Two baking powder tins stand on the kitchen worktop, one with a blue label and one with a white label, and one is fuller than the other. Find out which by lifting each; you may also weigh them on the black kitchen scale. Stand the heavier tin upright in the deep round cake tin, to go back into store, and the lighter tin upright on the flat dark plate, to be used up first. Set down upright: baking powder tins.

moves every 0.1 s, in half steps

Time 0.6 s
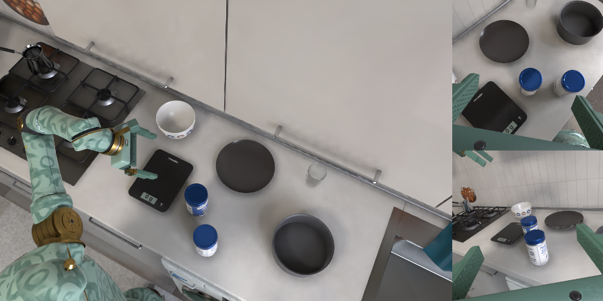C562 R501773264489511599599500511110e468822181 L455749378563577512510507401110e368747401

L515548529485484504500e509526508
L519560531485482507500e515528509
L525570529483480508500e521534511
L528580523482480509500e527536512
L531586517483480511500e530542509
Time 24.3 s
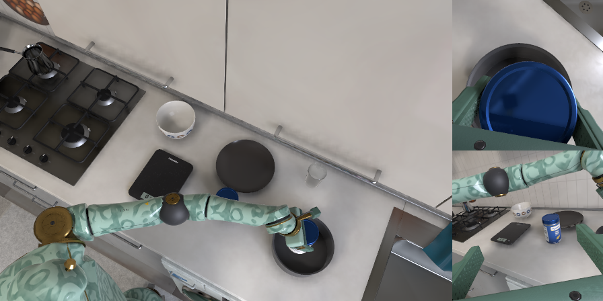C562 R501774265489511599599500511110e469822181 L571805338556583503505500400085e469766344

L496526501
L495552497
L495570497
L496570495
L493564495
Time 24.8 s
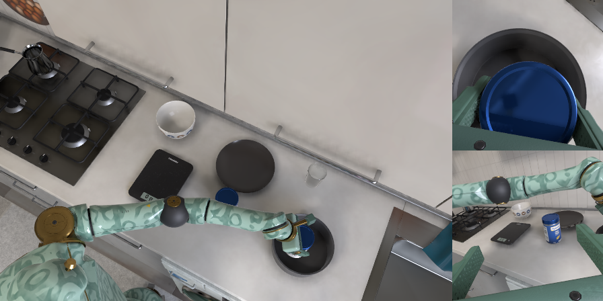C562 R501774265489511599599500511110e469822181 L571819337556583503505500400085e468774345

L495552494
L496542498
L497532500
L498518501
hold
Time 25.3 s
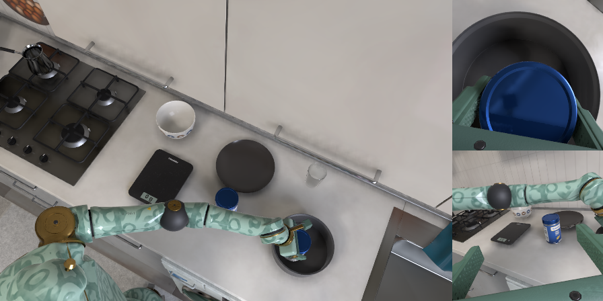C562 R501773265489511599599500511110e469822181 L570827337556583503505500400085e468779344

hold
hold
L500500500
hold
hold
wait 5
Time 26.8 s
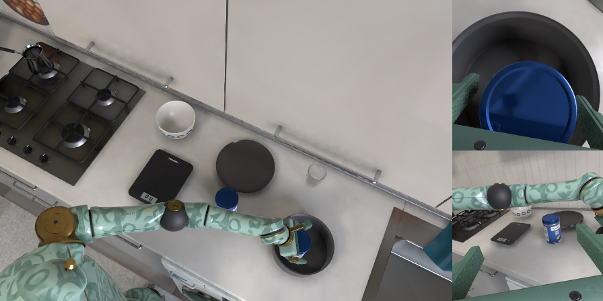C562 R501774264489511599599500511110e469822181 L570827336556583503505500400110e468778344

L490466500
L478436502
L464418506
L448416515498498501500
L426446535498492504500
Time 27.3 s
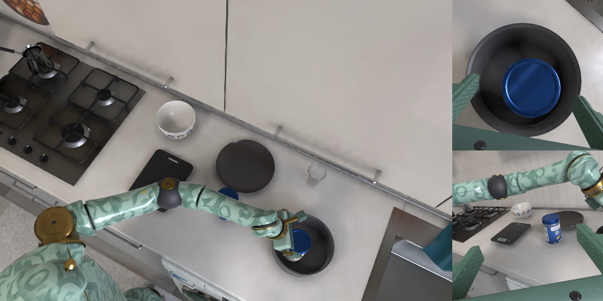C562 R501774264489511599599500511110e468822181 L561809338556583504507500400110e464773359

L408480554497486510500
L398500565497484510500
L398506565497484510500
L398510565497484510500
L401510565499484511500
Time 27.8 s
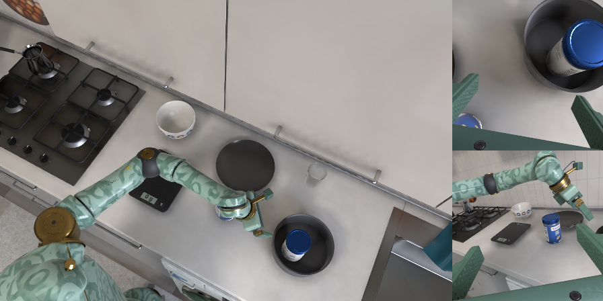C562 R501774264489511599599500511110e468822181 L535808354550586510521499402110e448772383

L399510566499484511500
L401508565497484510500
L406508561497486510500
L417508553497488510500
L432508543499488508500
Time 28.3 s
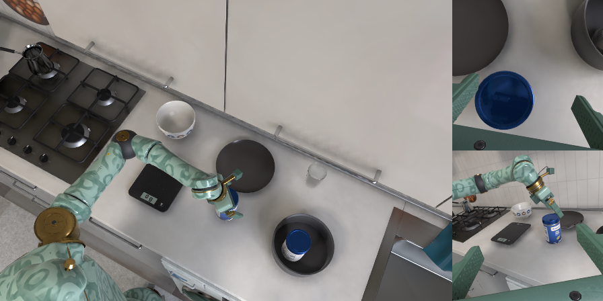C562 R501773265489511599599500511110e468822181 L514810368543589514532500405110e429770398

L447506533499490506500
L469506519
hold
hold
hold
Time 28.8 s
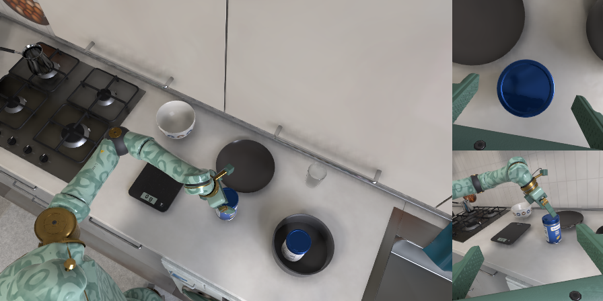C562 R501774264489511599599500511110e469822181 L507810373540590516536500407110e423770400

hold
L500506503
L507530502
L512556503
L512570503
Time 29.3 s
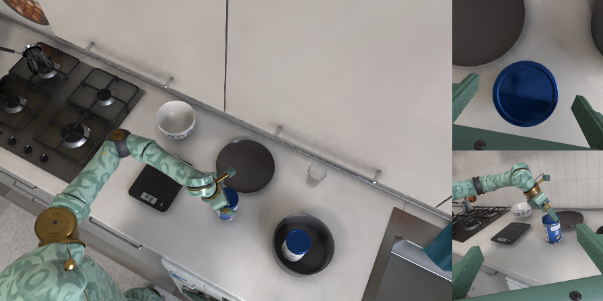C562 R501774264489511599599500511110e469822181 L508816373539591516536500407110e423773400

L511570504
L508558504
L507544505
L504526502
hold
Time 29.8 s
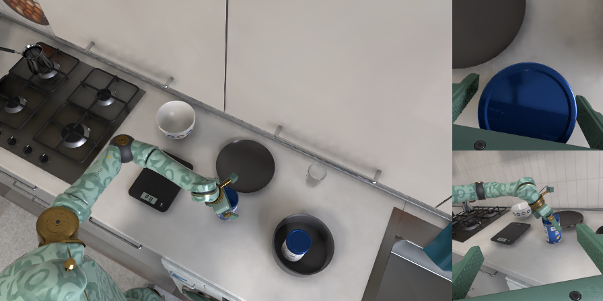C562 R501774265489511599599500511110e469822181 L510829374539591516536500407110e424779398

hold
L498500501500500500460
L498502501498500501460
L498502501498500501460
L500502500500500500460
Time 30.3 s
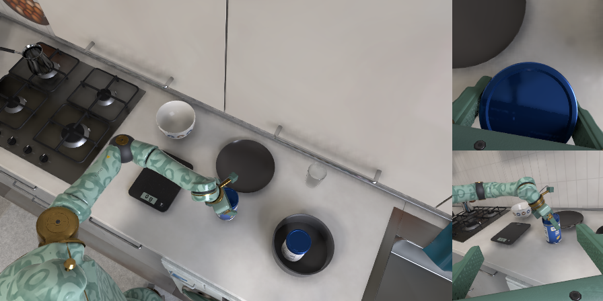C562 R501774265489511599599500511110e469822181 L510829374539591515536500407083e424779398

L500498500500500500490
L500482500500500500490
L501462502500500500490
L500454500
L498456501
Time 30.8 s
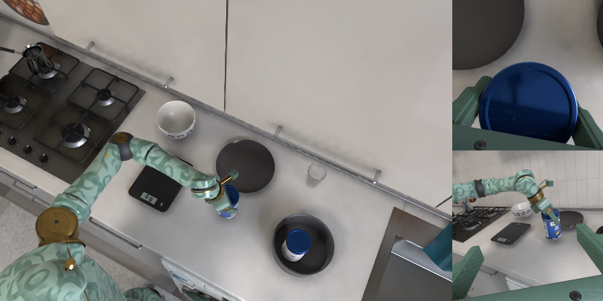C562 R501773265489511599599500511110e469822181 L510821374539591515536500407083e425776399

L498474501
hold
hold
hold
hold
L511500530500496500500
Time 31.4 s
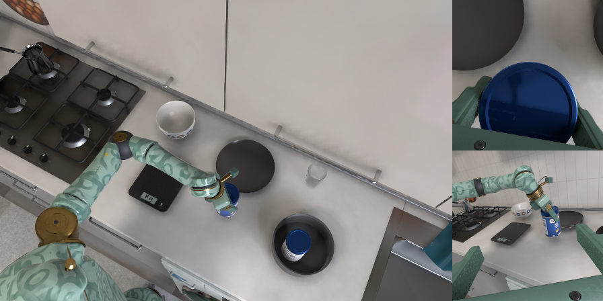C562 R501774265489511599599500511110e469822181 L510819374539591515536500407083e425774399

L524502563500492500500
L535502587500488500500
L538502597502486499500
L540498600502486499500
L539498602502486499500
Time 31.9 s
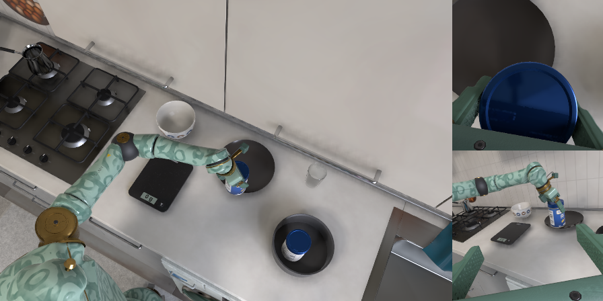C562 R501774265489511599599500511110e469822181 L520819398537591519547500412083e427774398

L537500596500486497500
L535502590502486499500
L530500578502488499500
L524498560502492499500
L513498536
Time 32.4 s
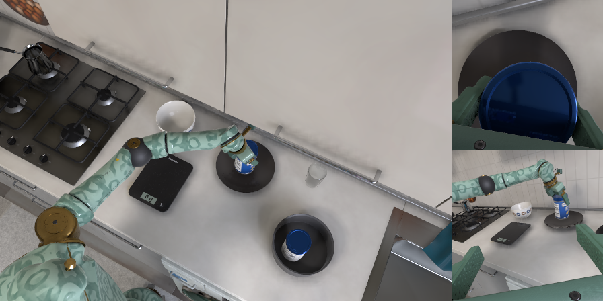C562 R501774265489511599599500511110e469822181 L528819418535591523555500416083e437773392

L504500512502498499500
hold
hold
L498500501
L498506501
L501524502
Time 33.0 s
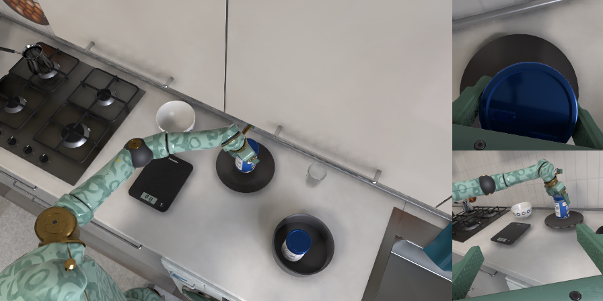C562 R501774265489511599599500511110e469822181 L528819419535591523556500417083e437773392

L504542502
L504544502
L502534503
L500516503
L498506501
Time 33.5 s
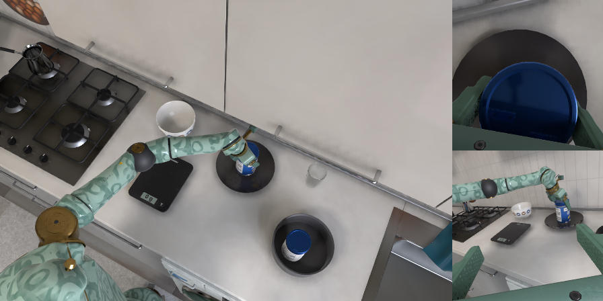C562 R501773265489511599599500511110e469822181 L529828419535591523556500417083e439777390

hold
hold
L500502500500500500500
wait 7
L500502500500500500527
hold
hold
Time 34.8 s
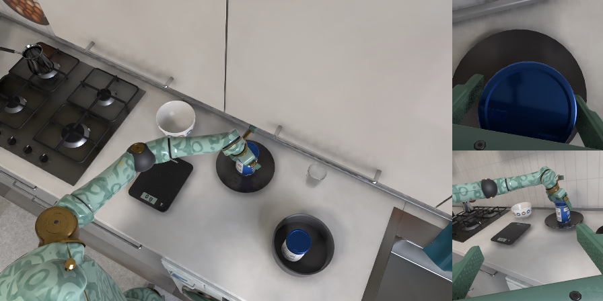C562 R501774265489511599599500511110e469822181 L529828419535591523555500417100e439777390

hold
hold
L494480499
L488448494
L479418489
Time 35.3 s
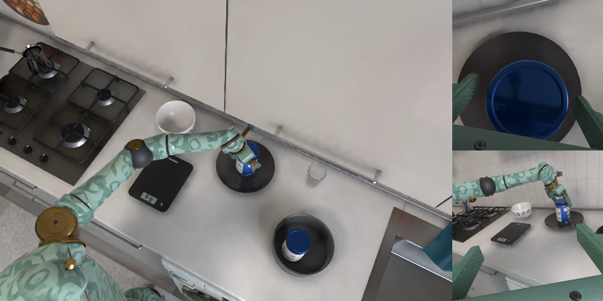C562 R501774265489511599599500511110e469822181 L528822418535590524556500417110e437775392

L472402484
L463404476
L454412470
L451430470
L455444472
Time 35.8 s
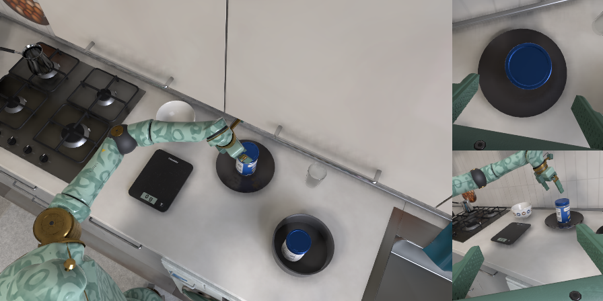C562 R501773264489511599599500511110e468822181 L517798411536590524556500417110e427764399

L470468481
L488488491
hold
hold
L498502501
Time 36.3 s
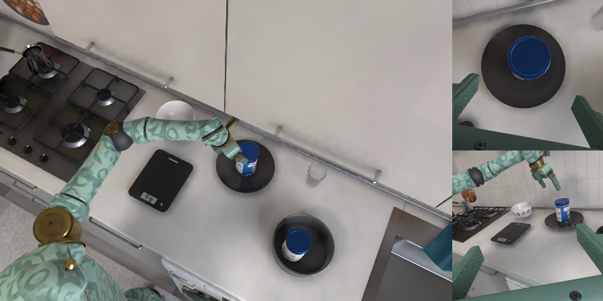C562 R501774265489511599599500511110e469822181 L514794409535591523556500417110e424762400

hold
hold
hold
hold
hold
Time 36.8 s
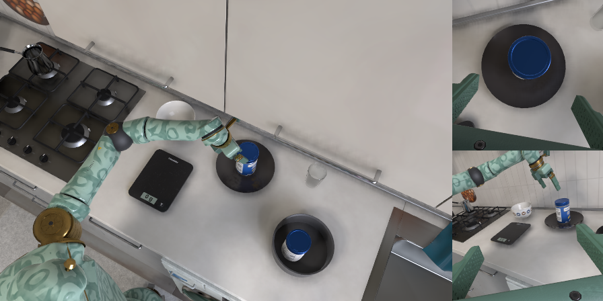C562 R501774265489511599599500511110e469822181 L514794409535591523556500417110e424762400

hold
hold
hold
hold
hold
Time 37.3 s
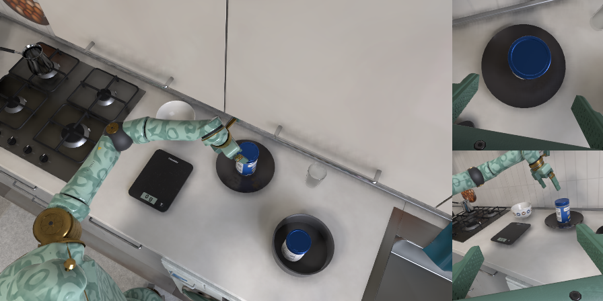C562 R501774265489511599599500511110e469822181 L514794409535591523555500417110e424762400

done
